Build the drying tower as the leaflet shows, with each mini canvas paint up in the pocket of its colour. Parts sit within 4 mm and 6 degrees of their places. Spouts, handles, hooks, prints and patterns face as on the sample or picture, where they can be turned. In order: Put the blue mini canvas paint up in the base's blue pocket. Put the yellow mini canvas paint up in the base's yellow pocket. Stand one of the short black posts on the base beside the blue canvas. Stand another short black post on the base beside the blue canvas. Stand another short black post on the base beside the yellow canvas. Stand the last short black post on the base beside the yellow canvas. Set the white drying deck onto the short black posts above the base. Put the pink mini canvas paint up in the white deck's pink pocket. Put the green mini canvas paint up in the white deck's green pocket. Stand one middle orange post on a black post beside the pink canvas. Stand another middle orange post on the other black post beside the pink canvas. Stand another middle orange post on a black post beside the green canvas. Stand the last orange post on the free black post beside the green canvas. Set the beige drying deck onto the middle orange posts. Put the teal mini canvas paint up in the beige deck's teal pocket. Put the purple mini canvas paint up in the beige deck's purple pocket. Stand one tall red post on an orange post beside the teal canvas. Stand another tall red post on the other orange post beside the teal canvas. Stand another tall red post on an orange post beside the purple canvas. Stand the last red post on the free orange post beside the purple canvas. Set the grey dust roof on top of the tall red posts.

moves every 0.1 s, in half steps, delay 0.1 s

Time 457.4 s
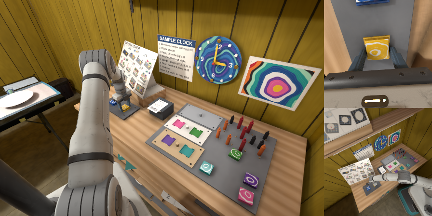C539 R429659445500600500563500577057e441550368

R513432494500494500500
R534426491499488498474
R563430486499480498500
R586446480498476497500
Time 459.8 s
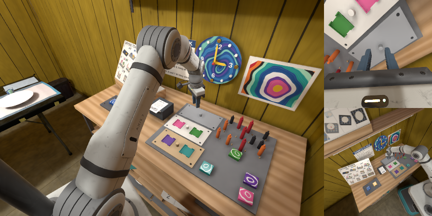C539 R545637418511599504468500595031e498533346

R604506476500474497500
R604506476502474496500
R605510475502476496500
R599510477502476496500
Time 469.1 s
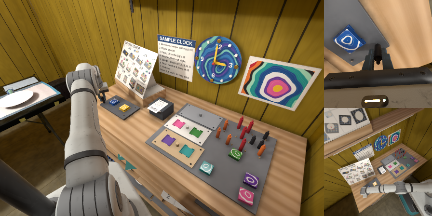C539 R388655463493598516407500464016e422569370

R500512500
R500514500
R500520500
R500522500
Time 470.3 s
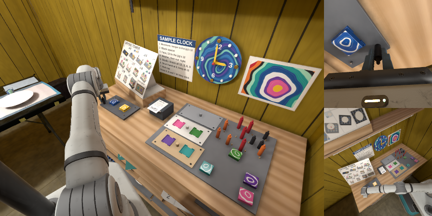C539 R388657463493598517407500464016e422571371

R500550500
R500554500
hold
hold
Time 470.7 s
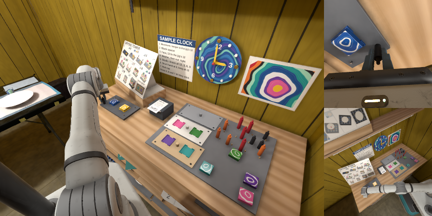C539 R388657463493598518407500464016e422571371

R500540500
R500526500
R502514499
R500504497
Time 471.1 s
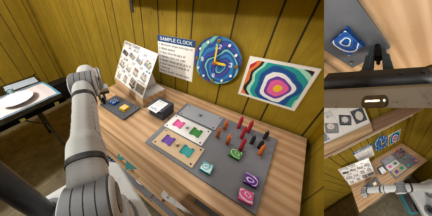C539 R388657463493598518407500464016e422570370

R500502497
R500500497499500498510
hold
hold
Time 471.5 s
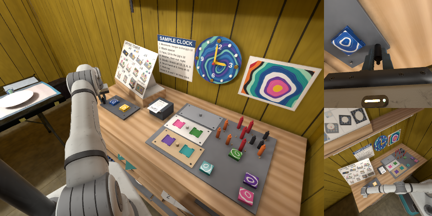C539 R388657463494598517407500464020e422569370

R500498500
R500496500
R500484500
R500464500
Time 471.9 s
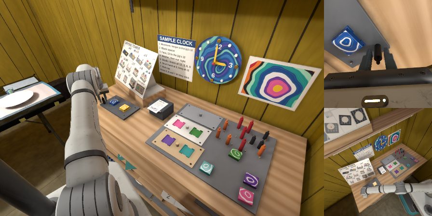C539 R388656463494598517407500464026e422569370

R500438500
R508422497500500500504
R538430483
R570450470501500502500
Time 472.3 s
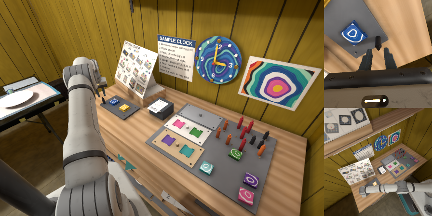C539 R391642462494598517407500464026e424558367

R593468462
R600480459503500500500
R600488456504500502500
R600492456504500502500
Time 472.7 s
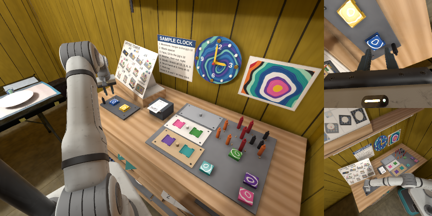C539 R411637453492598519407500464030e436538360

R602492458503500500500
R600494459503500500500
R599496457504500502500
R600496456504500502500
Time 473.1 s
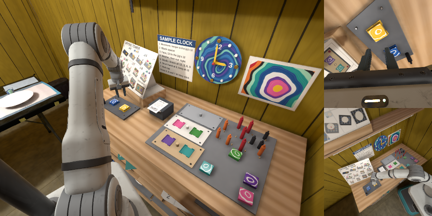C539 R433635444491597522407499464030e447527354

R600498459503500500500
R600498459503502500500
R599498457504502502500
R600496456506500501500
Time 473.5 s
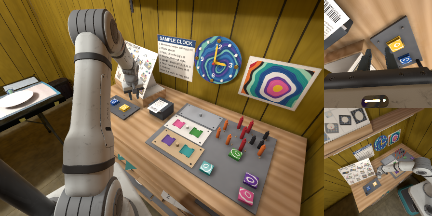C539 R454635435489596526407499464030e458520347

R600498456
R600500459503500500500
R600500459504500502500
R600498456504500502500
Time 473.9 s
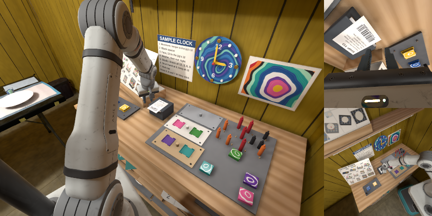C539 R476634426488595529407499464030e468516341

R600498456503500500500
R602498458503500500500
R600500456504500502500
R600498456
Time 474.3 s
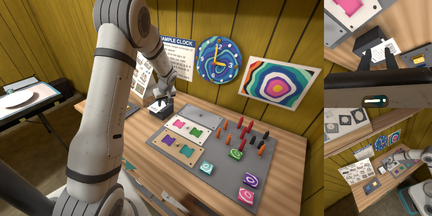C539 R497634417487594532407499464030e479515336

R599498457504500499500
R600498459506500501500
R599500457
R602500458503502500500
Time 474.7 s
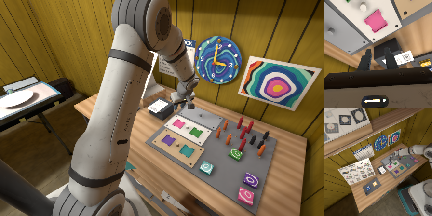C539 R519634408486593535407499464030e490515331

R599498457503500500500
R600498456504500502500
R602498458504500502500
R600500456504500502500
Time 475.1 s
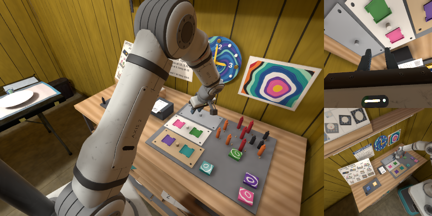C539 R540633399484591537407499464030e501518326

R599500457504500499500
R599502457504502499500
R599502457504500502500
R599504457504500502500
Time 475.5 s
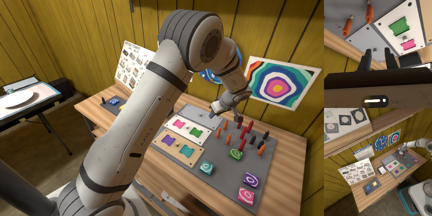C539 R561634390484590541407499464030e513523322

R600504456504500502500
R599506457
R599510457503500500500
R597514459506502501500
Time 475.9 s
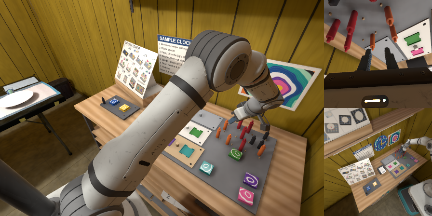C539 R583635381482589543407499464030e525533317

R590518462
R576522468503500500500
R558524477503500500500
R542526482503500500500
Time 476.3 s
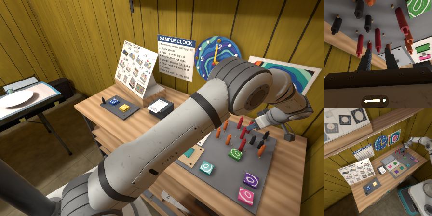C539 R600640374481587545407499464030e535545314

R524522489
R509516495
R503508500
hold
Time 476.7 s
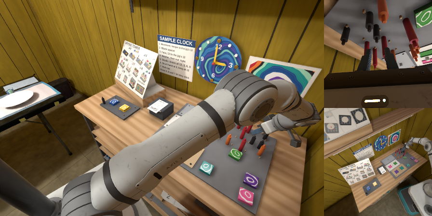C539 R603643373481587546407499464030e538549313

hold
hold
hold
R500516500501502502500
R500534500
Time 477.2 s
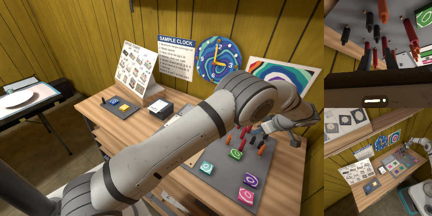C539 R603644373481587546407499464030e538550313

R500548500
R500550500502500499500
R500546500
R500534500
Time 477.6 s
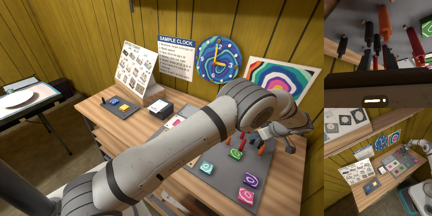C539 R603655373481586547406499465030e541555314

R500524500
R500512500
R500506500
hold
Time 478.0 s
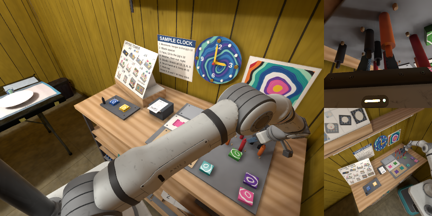C539 R603658373482586547406499465030e542557314

hold
R499498498500500500470
hold
hold
R500500500
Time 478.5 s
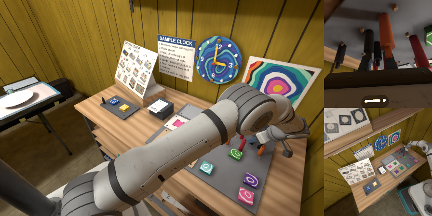C539 R603658373482586547406499465019e542557314

hold
hold
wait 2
R500484500
R498464501
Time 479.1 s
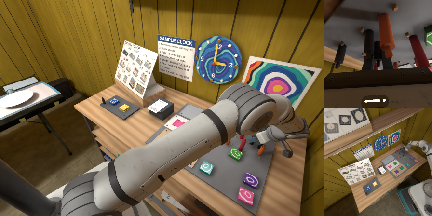C539 R603658373481586547406499465016e541557314

R491436502
R480420503
R455416508
R432424513
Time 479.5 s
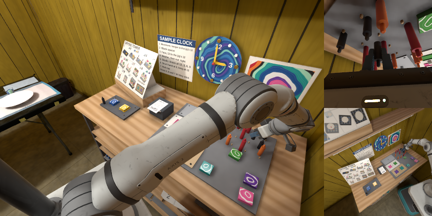C539 R600644373482586547406500465016e535544313

R412442518
R402460521
R395476525
R393486526
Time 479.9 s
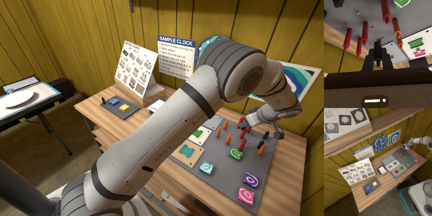C539 R581633377482586547406500465016e522528314

R394494528
R396496534
R397496541
R398496545
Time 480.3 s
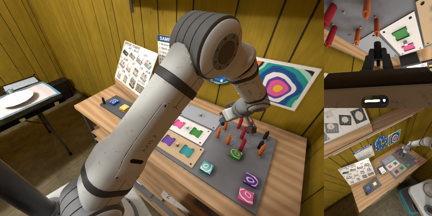C539 R559632384482586547406500465016e510519317

R401496545
R403496549
R403496551
R403496554
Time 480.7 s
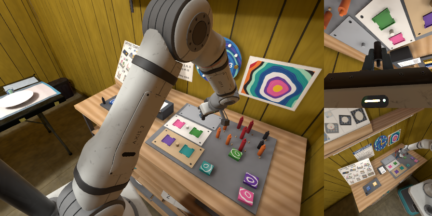C539 R537631394482587547406500465016e499514322

R404494556
R405494557
R407496556
R407496556
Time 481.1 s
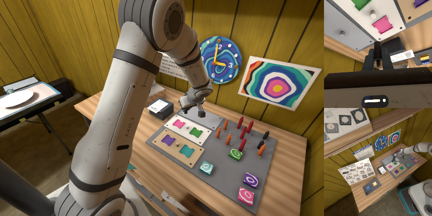C539 R517630406482587547406500465016e489512327

R406494559
R406494559
R408494560
R409496562
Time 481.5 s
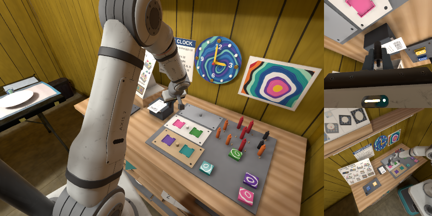C539 R497630418482587546406500465016e479512333

R409496562
R409496562
R409494562
R409494562
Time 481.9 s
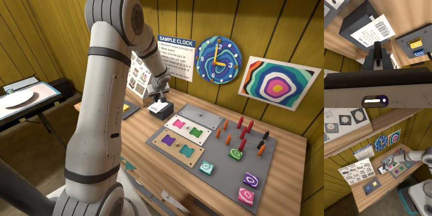C539 R477629432482587546406500465016e470515339

R409496562
R409496562
R409496562
R409496562
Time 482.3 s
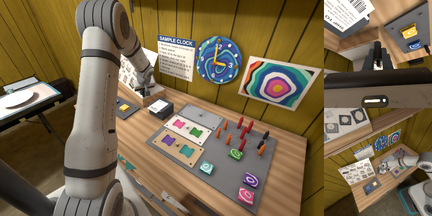C539 R458628445482587546406500465016e460519346

R410498564
R410500564
R409504562
R409506562
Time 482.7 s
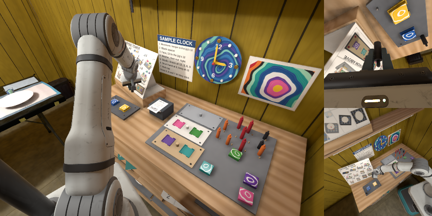C539 R438628458482587546406500465016e451528354

R409508562
R412512562
R413520561
R415526557
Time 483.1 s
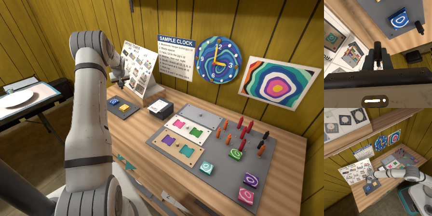C539 R419631472483587546406500465016e441541363

R423536551
R438544541
R461548528
R480544516
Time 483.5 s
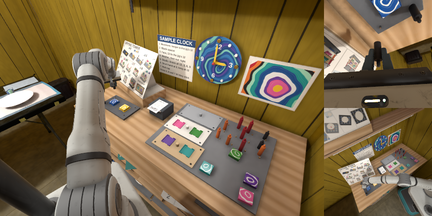C539 R404639482483587546406500465016e434558370

R492532506
R498520501
R502508499
R502502499
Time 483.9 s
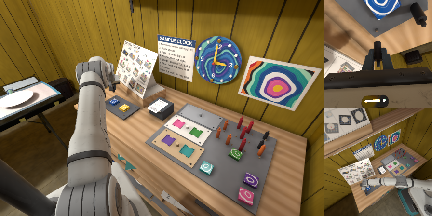C539 R402646483482587547406500465016e433562371

hold
R500500500
hold
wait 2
R502510499501498502500
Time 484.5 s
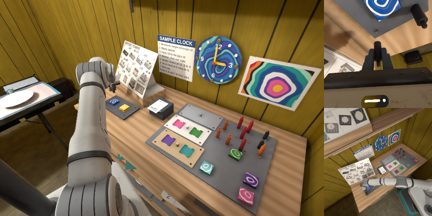C539 R402646483482587547406500465016e433562371

R502520499504498502500
R500528500504500502500
R500528500504500502500
R500526500
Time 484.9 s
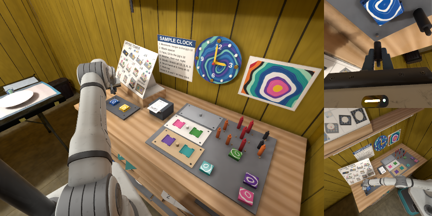C539 R402651483481585549407500464016e433563372

R502522499
R500518500
R500514500
R500510500
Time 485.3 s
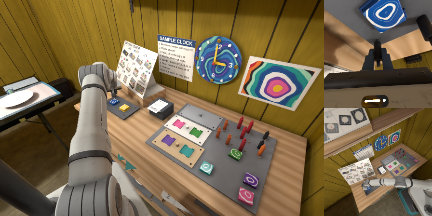C539 R403655483481585549407499464016e433565372

R500510500
R500512500
R500516500
R500520500
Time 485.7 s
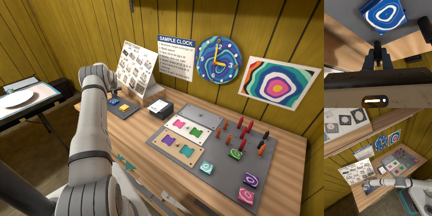C539 R403656483480585550407499464016e433566373

R500524500
R500528500
R500532500
R500534500
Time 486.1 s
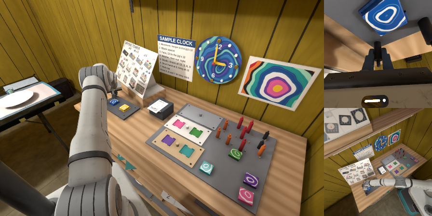C539 R402657483480584550407499464016e433567373

R500536500
R500538500
R500542500
R500546500
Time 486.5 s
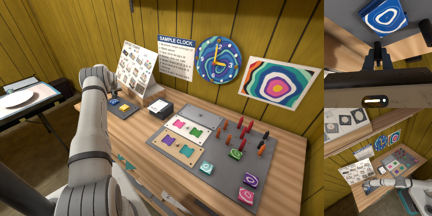C539 R402657483480584550407500464016e433567373

R500552500
R500554500
R502558499
hold
hold
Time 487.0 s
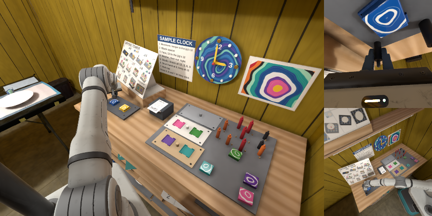C539 R402657483480583552407500464016e433567373

R502562499
R502564499
hold
hold
R502566499
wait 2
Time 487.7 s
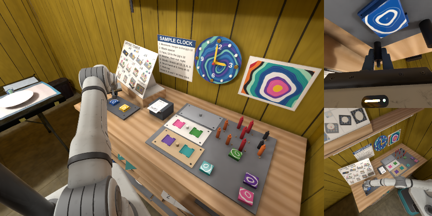C539 R402657483480583552407500464016e433567373

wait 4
R502568499
hold
hold
hold
R502566499
hold
hold
R502550499
R502532499488498497500
R502520499
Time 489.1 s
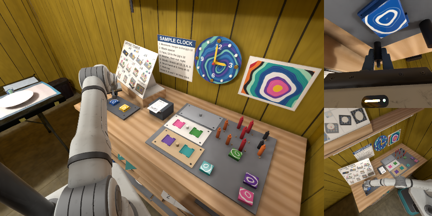C539 R402657483480584551407499464016e433567373

R502508499489500496500
R502504499
R502502499496500498510
hold
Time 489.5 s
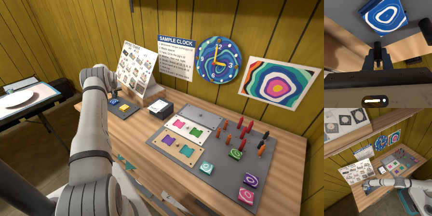C539 R402657483481586548407499464019e433568373

R502500499
hold
R500496500
R500484500
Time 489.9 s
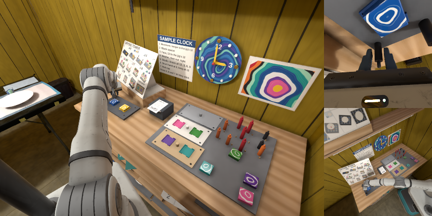C539 R403657483481586547407499464026e433568373

R500464500
R499438498
R505422493500500500504
R533430474
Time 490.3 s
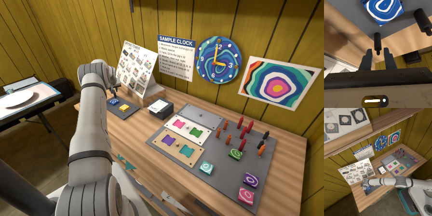C539 R403645483481586547407499464026e434560371

R564448452497500500500
R581468438494502499500
R586480432493502498500
R587490429492502496500
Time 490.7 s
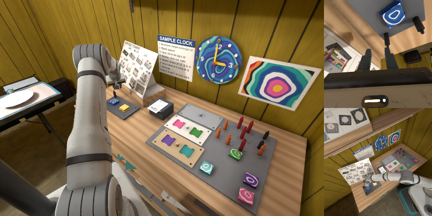C539 R418637471482587545406499465030e442541363

R588492430492502496500
R589496432492502496500
R589498432492502496500
R588498430492504496500
